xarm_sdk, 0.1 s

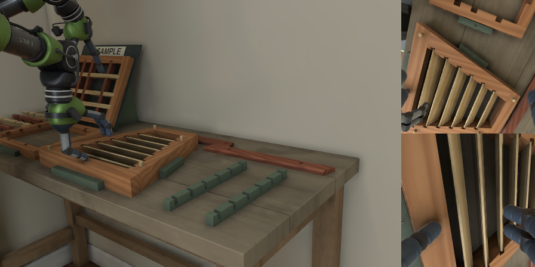R 255 -205 80, 55 -11 -83, 81 -18 56, 67, tips 0 -38 144, 12 46 147, -12 47 147. L 393 -69 247, 0 0 -100, 100 3 0, 126, tips 0 75 145, 12 -74 147, -12 -74 147. Base. Camera -451 -883 356, 85 45 -27, 45 -89 -5
right.set_servo_cartesian([255.0, -204.7, 79.9, 146.0, -0.6, 77.7])
right.set_gripper_position(454)
right.move_thumb(0.0, -37.8, 143.8)
right.move_index(11.5, 46.4, 146.7)
right.move_middle(-11.5, 46.9, 146.8)
left.set_servo_cartesian([393.3, -69.3, 246.7, 179.8, -0.1, 91.8])
left.set_gripper_position(850)
left.move_thumb(0.0, 75.2, 145.4)
left.move_index(11.5, -74.1, 146.5)
left.move_middle(-11.5, -74.1, 146.5)
base.move(0.0, 0.0, 0.0)

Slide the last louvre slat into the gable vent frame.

right.set_servo_cartesian([240.6, -204.0, 80.1, 146.2, -0.7, 77.5])
right.set_gripper_position(751)
right.move_thumb(0.0, -81.6, 137.4)
right.move_index(11.5, 46.8, 146.7)
right.move_middle(-11.5, 47.3, 146.8)
left.set_servo_cartesian([393.2, -69.6, 246.7, 179.7, -0.1, 91.8])
base.move(-0.1, -0.2, 0.0)
